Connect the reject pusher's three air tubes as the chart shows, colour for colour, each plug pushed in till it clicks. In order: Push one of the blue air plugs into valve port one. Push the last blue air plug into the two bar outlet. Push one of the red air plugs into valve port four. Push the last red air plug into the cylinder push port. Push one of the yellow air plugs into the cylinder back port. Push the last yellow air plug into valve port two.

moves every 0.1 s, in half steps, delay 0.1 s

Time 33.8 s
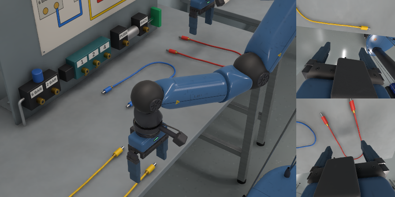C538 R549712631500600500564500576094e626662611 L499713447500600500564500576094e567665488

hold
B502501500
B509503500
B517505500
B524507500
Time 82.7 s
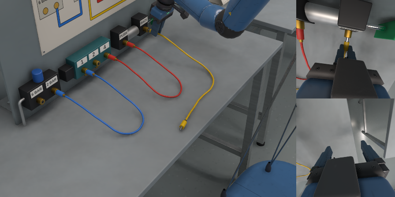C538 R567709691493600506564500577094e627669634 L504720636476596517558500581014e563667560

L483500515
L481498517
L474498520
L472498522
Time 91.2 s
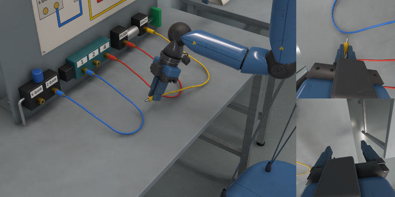C538 R567709691493600506564500577094e627669634 L500726542463591481454500589014e595679520

L453488538500538500500
L455490539500538500500
L455490539500538502500
L455488539500538502500
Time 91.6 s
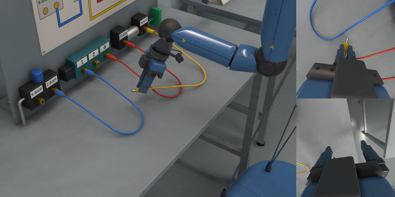C538 R566709691493600506564500577094e627669634 L490724550459591492482500598014e587680524

L457488539500538500500
L457488539502536500500
L457488539502536500500
L457488539500538500500
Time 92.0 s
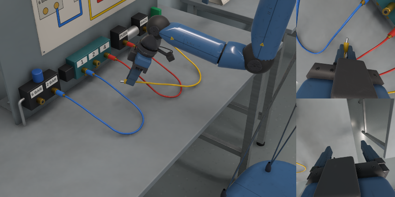C538 R567709691493600506564500577094e627669634 L480722559459591504510500599014e578679527

L457490539500538500500
L457490537500538500500
L457490537500538502500
L457490539502538502500
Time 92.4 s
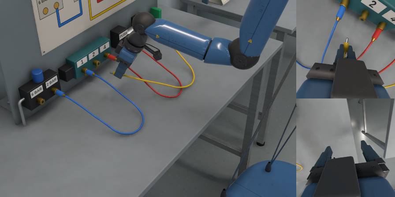C538 R566709691493600506564500577094e627669634 L470720567461591516539501592014e568677531

L459492537502534500500
L468494528500528500500
L478496518500520500500
L489498509
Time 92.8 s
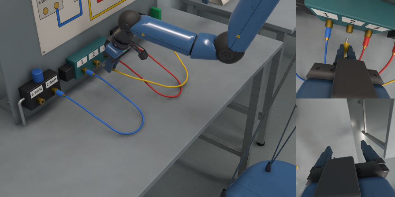C538 R566709691493600506564500577094e627669634 L463719574466591524558500582014e558674533

L498498502500502500500
hold
hold
L496502504502500502500
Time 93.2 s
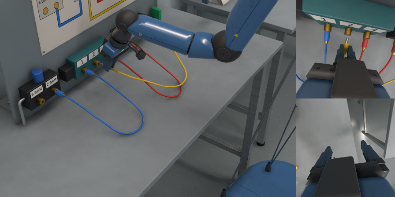C538 R567709691493600506564500577094e627669634 L463719574466591525558500581014e558673533

L487504509504500506500
L481502515
L479500516502500502500
L481498517
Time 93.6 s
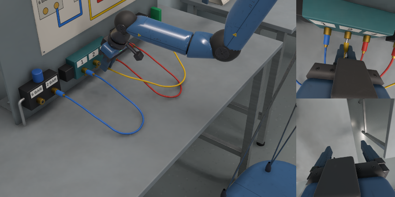C538 R566709691493600506564500577094e627669634 L459720576464590526558500581015e556673534

L481498517
L476498518
L470498522
hold
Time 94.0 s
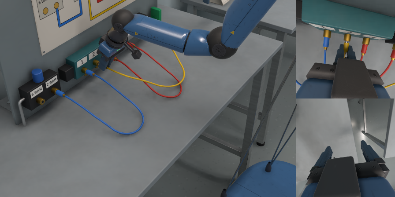C538 R567709690493600506564500577094e627669634 L458719577465590525558500581015e553671536

hold
L489500509
L496500506
L502500502
